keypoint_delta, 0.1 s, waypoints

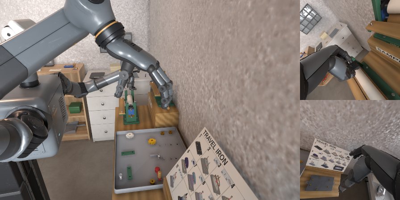R -18 186 405, 0 100 0, 98 0 -21, 96, tips 17 -13 122, 29 106 123, 6 107 125, -18 107 121. L -142 548 1351, 0 100 -8, -5 -8 -100, 22, tips 17 -28 123, 25 -65 124, 6 -66 124, -14 -61 121. Base. Camera 775, 0 44 90, 100 -1 0

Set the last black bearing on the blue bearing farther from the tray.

R500500500t500500500r500500500 L486496525503502517497499488t501492498i499506498m500504499r500500500
